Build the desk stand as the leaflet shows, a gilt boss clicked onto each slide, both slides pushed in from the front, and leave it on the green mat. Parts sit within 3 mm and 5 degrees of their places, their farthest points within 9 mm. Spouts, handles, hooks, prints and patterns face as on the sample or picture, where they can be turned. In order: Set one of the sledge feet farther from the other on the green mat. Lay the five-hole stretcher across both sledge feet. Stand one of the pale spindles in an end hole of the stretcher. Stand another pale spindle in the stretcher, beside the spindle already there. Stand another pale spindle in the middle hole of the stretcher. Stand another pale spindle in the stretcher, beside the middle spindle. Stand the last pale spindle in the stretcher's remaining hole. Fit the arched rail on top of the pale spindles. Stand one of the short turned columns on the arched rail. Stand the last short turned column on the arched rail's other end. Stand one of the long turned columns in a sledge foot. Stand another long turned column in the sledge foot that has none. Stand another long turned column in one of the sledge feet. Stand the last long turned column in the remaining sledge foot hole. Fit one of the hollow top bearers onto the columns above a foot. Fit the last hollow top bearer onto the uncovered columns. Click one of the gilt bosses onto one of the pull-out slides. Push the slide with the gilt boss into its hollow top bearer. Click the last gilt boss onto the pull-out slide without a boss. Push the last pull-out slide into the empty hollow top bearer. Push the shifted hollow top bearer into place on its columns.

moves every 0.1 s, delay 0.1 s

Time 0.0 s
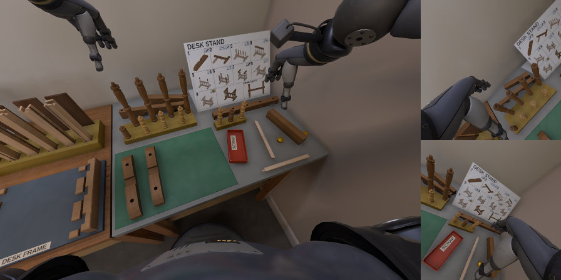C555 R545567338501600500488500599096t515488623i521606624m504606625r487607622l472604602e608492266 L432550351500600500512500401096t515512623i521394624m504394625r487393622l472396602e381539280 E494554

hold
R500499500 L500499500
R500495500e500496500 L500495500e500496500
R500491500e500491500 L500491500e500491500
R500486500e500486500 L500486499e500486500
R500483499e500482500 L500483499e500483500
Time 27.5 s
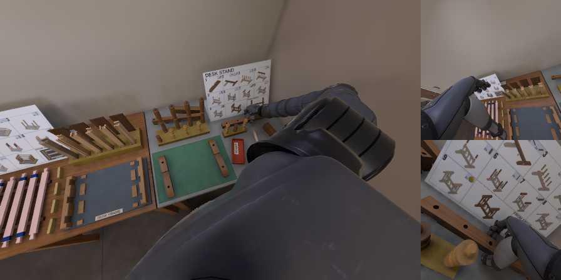C562 R559695394499600502471498596042t515518624i524575625m507575625r490540566l479539559e591585327 L376547293500600500566500425096t515512623i521394624m504394625r487393622l472396602e374537205 E459562

Ri500495500m500495500
Rt500504500i500495500m500495500
Rt500503500i500495500m500495500
Rt500503500i500495500m500495500
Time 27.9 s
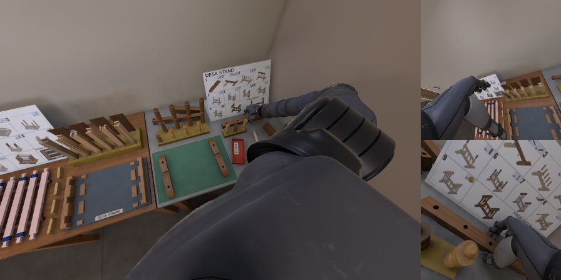C562 R559695394499600502471498596031t515523624i524569625m507569625r490540566l479539559e591585327 L376547293500600500566500425096t515512623i521394624m504394625r487393622l472396602e374537205 E459562

Rt500503500i500495500m500495500
Rt500503500i500499500m500495500
Rt500499500i500499500m500499500
Rt500505499i500497499m500498499l500500499
Rt501510498i499494499m499496498r500500497l500500498
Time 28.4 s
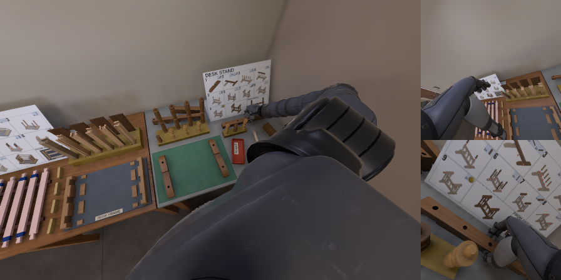C562 R559695394499600502471497596027t515524624i524566625m507566626r490540566l479539559e591585327 L376547293500600500566500425096t515512623i521394624m504394625r487393622l472396602e374537205 E459562

Rt501513497i499494498m499495497l501500497
Rr500500497
Rt501513497i499493498m500494498r500500497l501501497
hold
Rr500500497l500500498
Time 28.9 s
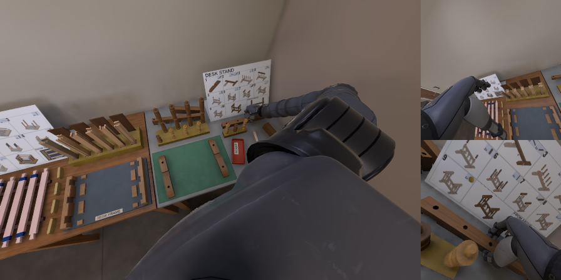C562 R559695394499600502471498596024t515525624i523565625m506565625r490540562l479539556e591585327 L376547293500600500566500425096t515512623i521394624m504394625r487393622l472396602e374537205 E459562

Rr500501497l500500498
R500497500
R499492499
R498481498r500501498l500501498
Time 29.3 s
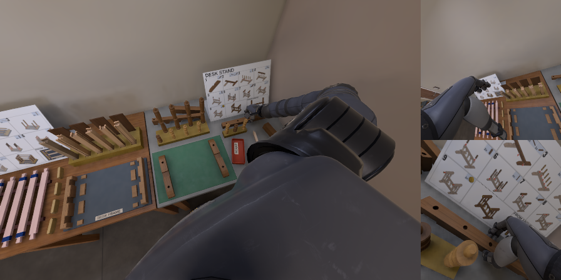C562 R559695394499600502471498596024t515525624i523565625m506565625r490541559l479540553e591585327 L376547293500600500566500425096t515512623i521394624m504394625r487393622l472396602e374537205 E459562

R497470496
R493459492
R488453488r499501499l500501499
R483454482
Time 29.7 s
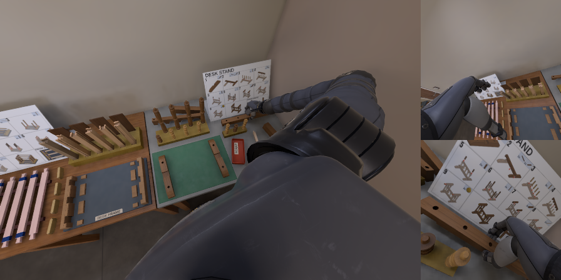C562 R557684392499600503471497596024t515525624i523565625m506565625r490542557l478541551e596573329 L376547293500600500566500425096t515512623i521394624m504394625r487393622l472396602e374537205 E459562

R478458477
R473464473
R469470470
R466477466
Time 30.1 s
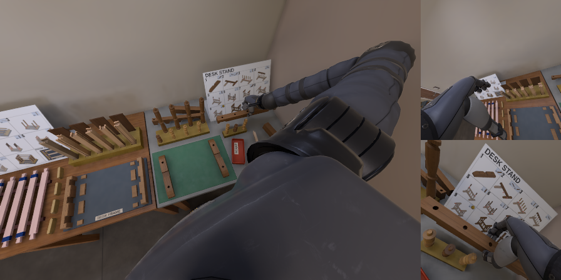C562 R549666383499600503471497596024t515525624i523565625m506565625r490542556l478541551e599557330 L376547293500600500566500425096t515512623i521394624m504394625r487393622l472396602e374537205 E459562

R464483464499499500500
R463488464
R462493463
R461497463499499500500
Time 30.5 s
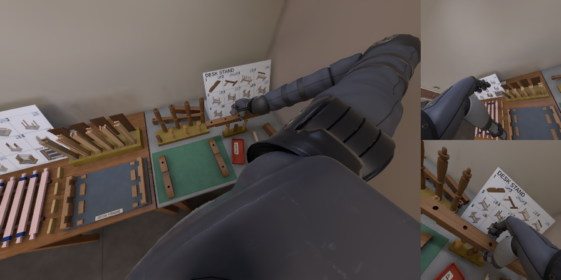C562 R534658368500600503470497595024t515525624i523565625m506565625r490542556l478541551e599556330 L376547293500600500566500425096t515512623i521394624m504394625r487393622l472396602e374537205 E459562

R461501463
R461504463500499501500e487539501
R461506463500499501500e482542501
R461509463500498500500
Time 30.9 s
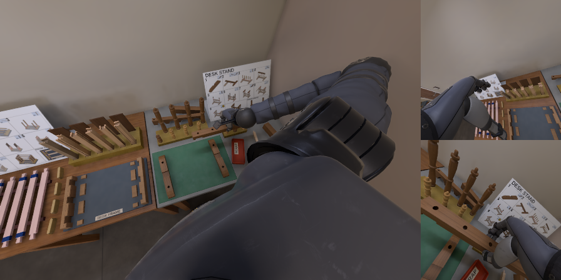C562 R518658352499600502470498595024t515525624i523565625m506565625r490542556l478541551e596570330 L376547293500600500566500425096t515512623i521394624m504394625r487393622l472396602e374537205 E459562

R461512463
R462515464500498500500
R463517466
R464520467500499500500e467544488
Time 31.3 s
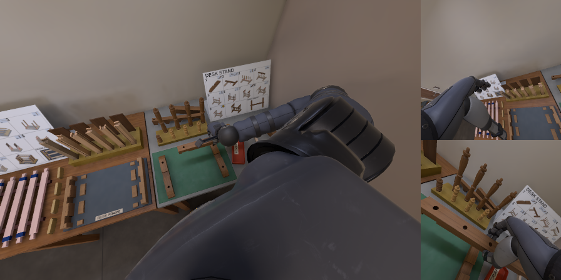C562 R501663337499600502468498595024t515525624i523565625m506565625r490542556l478541551e586591328 L376547293500600500566500425096t515512623i521394624m504394625r487393622l472396602e374537205 E459562

R464522468500498500500e465540487
R465525469e466536484
R467528472500498500500e467532482
R473529478e473525483
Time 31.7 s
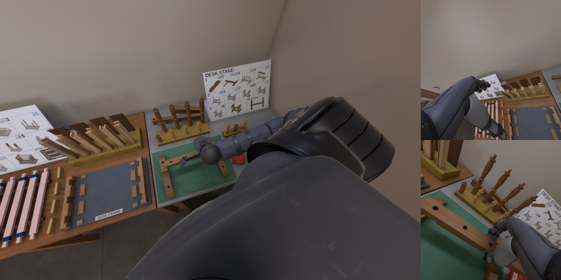C562 R486673323499600502466498594024t515525624i523565625m506565625r490542556l478541551e571608322 L376547293500600500566500425096t515512623i521394624m504394625r487393622l472396602e374537205 E459562

R481526485500499501500e479518487
R490518491e489510492
R496510497
hold
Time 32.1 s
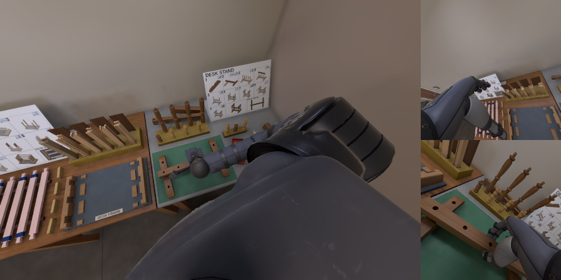C562 R477684316499600502464497593024t515525624i523565625m506565625r490542556l478541551e562616316 L376547293500600500566500425096t515512623i521394624m504394625r487393622l472396602e374537205 E459562

Rt500513497
hold
hold
R499501501
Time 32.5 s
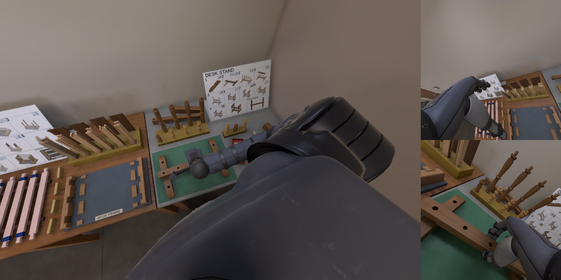C562 R477685316499600502464498593024t515525624i523565625m506565625r490542556l478541551e562617316 L376547293500600500566500425096t515512623i521394624m504394625r487393622l472396602e374537205 E459562

R499502503
R499503505
R499505506499500499500
R499505504
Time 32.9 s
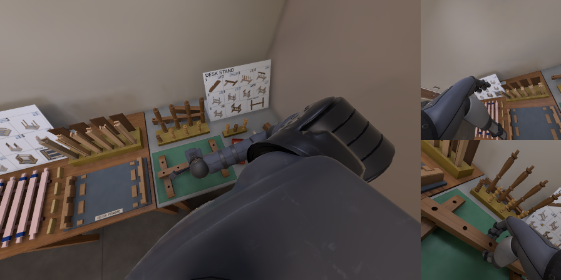C562 R477686317499600502464498593024t515525624i523565625m506565625r490542556l478541551e562617316 L376547293500600500566500425096t515512623i521394624m504394625r487393622l472396602e374537205 E459562

R499503502
R499502501
R499501500
R499501499
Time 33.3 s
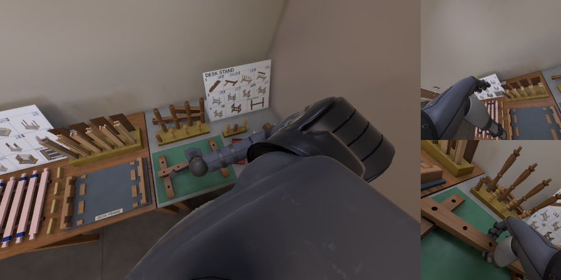C562 R476687318499600501464499593024t514525624i523564625m506565625r490542556l478541551e561617316 L376547293500600500566500425096t515512623i521394624m504394625r487393622l472396602e374537205 E459562

R499501499
R499501499
R498500499
hold
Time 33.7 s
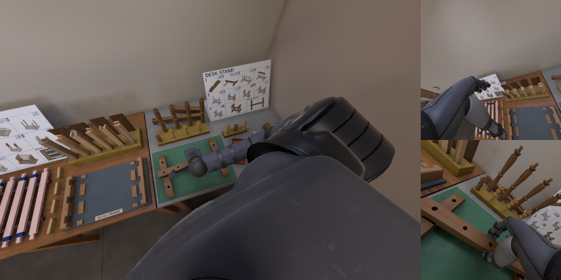C562 R476688318500600501464499593024t514525624i523564625m506565625r490542556l478541551e560617315 L376547293500600500566500425096t515512623i521394624m504394625r487393622l472396602e374537205 E459562

R499501500
R501502500
R501503500
R502503500502500501500
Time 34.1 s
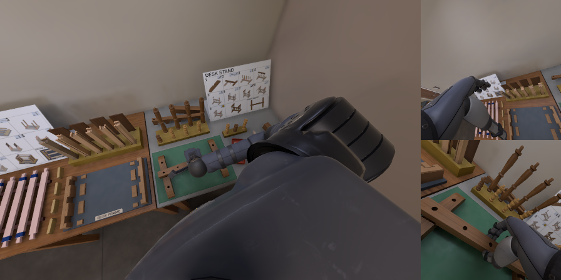C562 R476689318499600501464499593024t514525624i523564625m506565625r490542556l478541551e560617315 L376547293500600500566500425096t515512623i521394624m504394625r487393622l472396602e374537205 E459562

R502502499504500501500
R502502497505500502500
R502502496506500502500
R502502496506500502500
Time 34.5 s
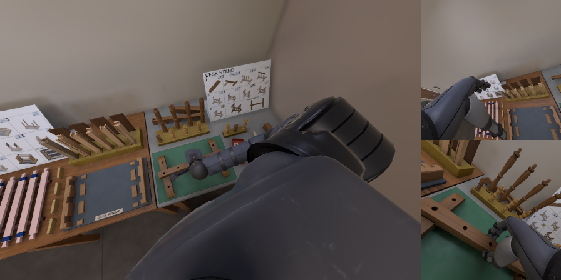C562 R476689318497600506464493593024t514525624i523564625m506565625r490542556l478541551e561618314 L376547293500600500566500425096t515512623i521394624m504394625r487393622l472396602e374537205 E459562

R501502496505499502500
R502501497
R502501498501500500500
R502502498
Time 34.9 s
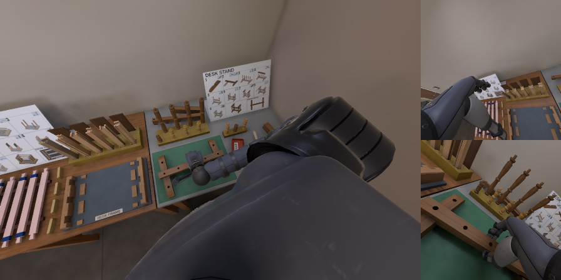C562 R477690317495599513464486592024t515525624i523565625m506565625r490542556l478541551e561619312 L376547293500600500566500425096t515512623i521394624m504394625r487393622l472396602e374537205 E459562

R501502498499500500500
R501502499497500499500
R500501501495500498500
R499500502494500498500
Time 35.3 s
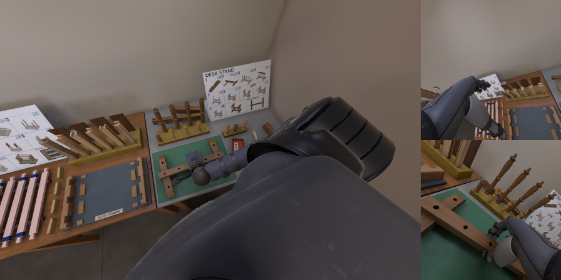C562 R477690316496599510464489593024t515525624i523565625m506565625r490542556l478541551e561619312 L376547293500600500566500425096t515512623i521394624m504394625r487393622l472396602e374537205 E459562

R498500502493500498500
R498501502494500498500t502513497i500494499
R499502501e496497505
R499503501498500499500
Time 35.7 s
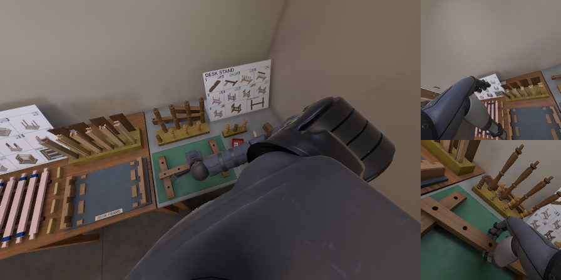C562 R477691317499600502464497593024t515525624i523564625m506564625r490542556l478541551e561618313 L376547293500600500566500425096t515512623i521394624m504394625r487393622l472396602e374537205 E459562

R500503501
R500502500
hold
hold
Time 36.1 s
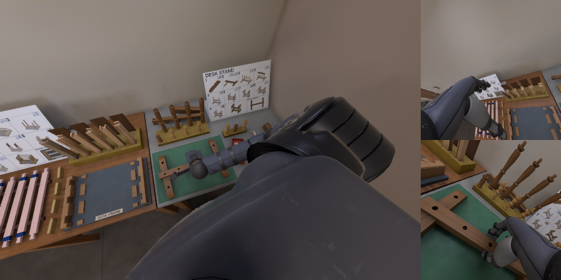C562 R476692317499600501464499593024t515525624i524564625m506564625r490542556l478541551e560618315 L376547293500600500566500425096t515512623i521394624m504394625r487393622l472396602e374537205 E459562

R501503500t502523493i499491497m500492497l500500501
R501505500t503534487i498485495m499486495
R501507500t504536485i497484494m499485494
R502509500t504537485i497482494m499484494l501500500
R502509500t504536485
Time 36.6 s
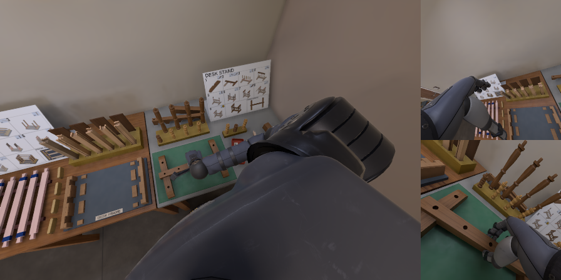C562 R476692317499600501464499593023t515526624i524564625m506564625r489542556l478542552e560618315 L376547293500600500566500425096t515512623i521394624m504394625r487393622l472396602e374537205 E459562

Rt504535486i498482493m499483492
R502505500r500501499
R501502499
R501500499
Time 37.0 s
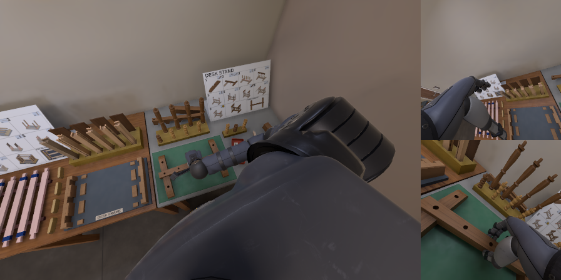C562 R476692317499600501464499593022t515526624i523564625m505564625r489543556l478542551e560618315 L376547293500600500566500425096t515512623i521394624m504394625r487393622l472396602e373537206 E459562

R501499499501500500500t503527491i498486496m500487495
Rt501510498i499495499m500495499
Rt500499500i500501500m500501500
Rt500498500i500502500m500502500
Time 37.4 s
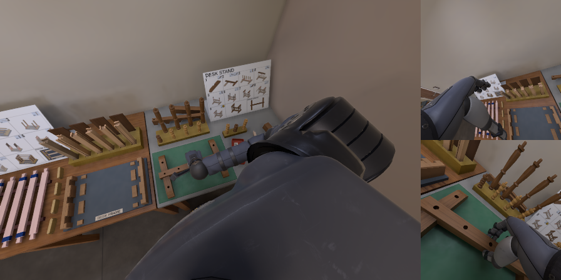C562 R476692317499600501464498593024t515526624i523565626m506565625r490543556l478542551e560618314 L376547293500600500566500425096t515512623i521394624m504394625r487393622l472396602e374537205 E459562

R500500500t500497499i500503499m500503499
Rt500497499i500504499m500503499
Rt500492500i500510500m500509500r500498504l500499502
Rt500494501m500509501r500499503l501498505
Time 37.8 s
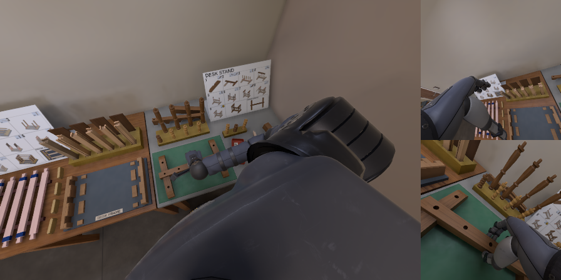C562 R476692317499600502464498593030t515522623i523568625m506568625r490543556l478542551e560618314 L376547293500600500566500425096t515512623i521394624m504394625r487393622l472396602e374537205 E459562

Rr500498507l500499504
Rr500500504
Rm501501500r500500503l500500502
Rr500500502
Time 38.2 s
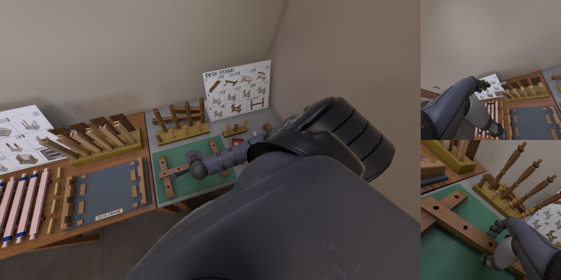C562 R476692317499600502464498593045t515516624i523577625m506576626r490541562l478540556e560618314 L376547293500600500566500425096t515512623i521394624m504394625r487393622l472396602e374537205 E459562

Rr500500502
Rr500500502l501500502
hold
Rr500499501
R500498500r500499501l500499501
R500495500
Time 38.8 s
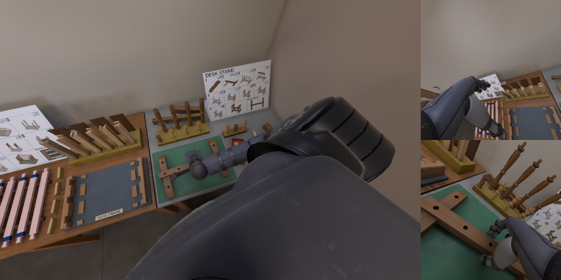C562 R476692317499600502464498593045t515516624i523577625m507577626r490541566l479540559e560618314 L376547293500600500566500425096t515512623i521394624m504394625r487393622l472396602e374537205 E459562

R500489500
R500484500
R500480500
R500479500
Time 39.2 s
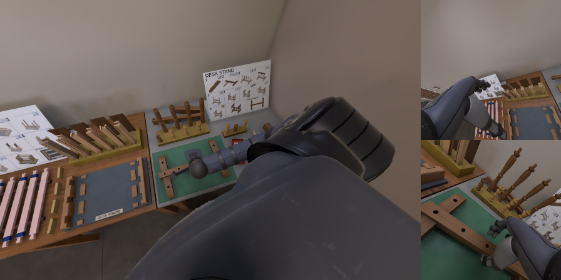C562 R476687317499600502464498593045t515516624i523577625m507577626r490540566l478539559e561618315 L376547293500600500566500425096t515512623i521394624m504394625r487393622l472396602e374537205 E459562

R500482500
R500488500e500496506
R500494500
hold
